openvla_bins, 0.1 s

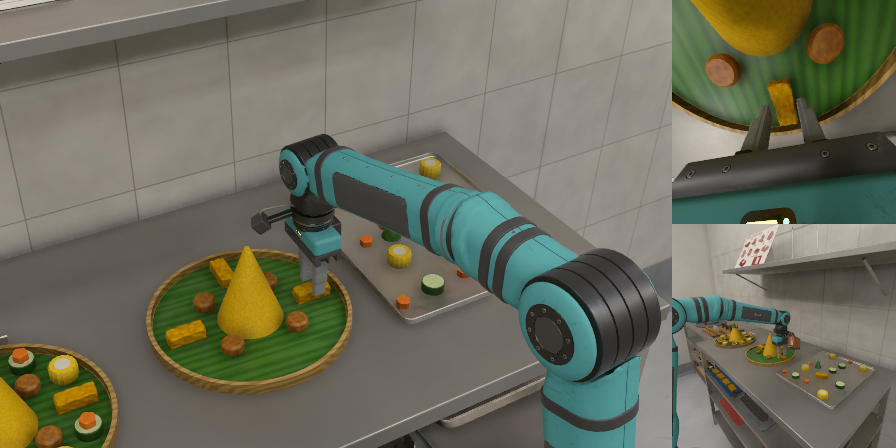R -39 94 1550, -1 81 58, -48 -52 71, 33. Base. Camera 1023, 2 -81 -58

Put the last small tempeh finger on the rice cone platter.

139 118 129 127 139 135 168 128 128 128
